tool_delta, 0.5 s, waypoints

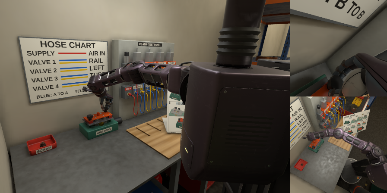R -225 376 924, 0 100 0, 41 0 91, 23, tips 11 20 104, 20 55 105, 5 57 105, -8 35 47, -18 35 43. Base. Camera 497, 1 30 95, 100 -4 0

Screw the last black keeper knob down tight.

R500499500500500497486t502509498i499496499m499495498r500500500l500500500 B500500500
